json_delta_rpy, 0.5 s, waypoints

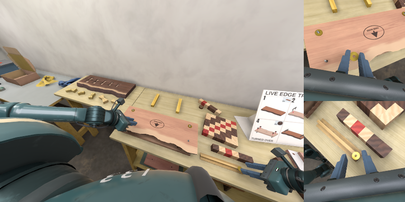R 398 -310 51, 31 45 -84, 82 -58 -1, 36. L 382 253 130, 59 -32 -74, -48 -88 -1, 21. Base. Camera 107 32 576, 70 28 -66, 38 -93 0

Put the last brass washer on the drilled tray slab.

{"right": {"position": {"x": 0.1, "y": -0.2, "z": 0.2}}, "left": {"position": {"x": -4.8, "y": 80.1, "z": -14.5}, "rotation": {"roll": 0.0, "pitch": -0.6, "yaw": 7.4}, "grip": 0.17}, "base": {"forward": 0.1, "left": 0.2, "turn_left": 0.0}}
